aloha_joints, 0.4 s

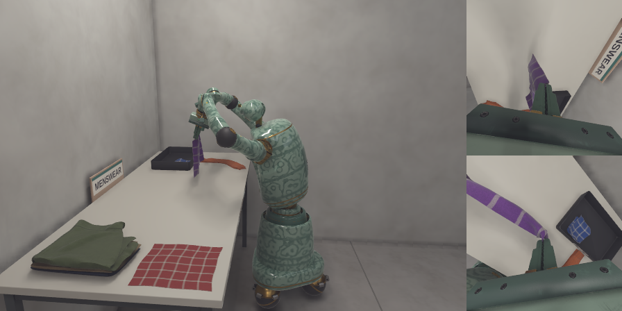R joints 153 8 -88 85 -108 117 -18, 514 26 1074, 34 2 -94, 80 -53 28, 2. L joints 154 59 -88 111 156 -119 9, 494 244 1071, 33 -19 -92, 94 4 33, 2. Torso joints 118. Base. Camera 18 2002 1436, 15 -96 -25, -99 -15 0
[2.696, 1.024, -1.542, 1.938, 2.725, -2.077, 0.159, 0.02, 2.672, 0.133, -1.538, 1.487, -1.878, 2.038, -0.310, 0.02, 0.118, 0.000, 0.000, 0.000]

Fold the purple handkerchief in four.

[2.625, 1.044, -1.539, 1.976, 2.650, -2.025, 0.133, 0.00, 2.616, 0.142, -1.550, 1.529, -1.896, 1.994, -0.269, 0.01, 0.118, 0.000, 0.000, 0.000]
